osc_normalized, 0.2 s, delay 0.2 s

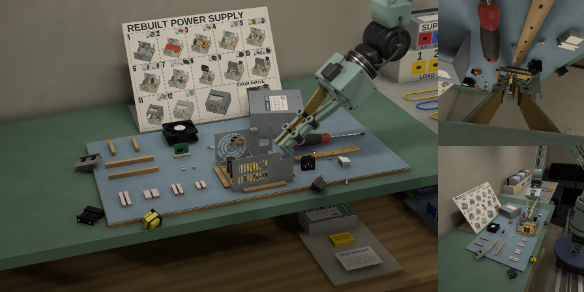R 491 455 65, -7 77 -63, -100 -8 0, 8. Base. Camera -869 1013 816, 85 -24 -46, -29 -96 -3

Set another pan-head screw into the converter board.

[-0.003, 0.000, -0.003, 0.000, 0.000, 0.000, 0.94, 0.000, 0.000, 0.000]
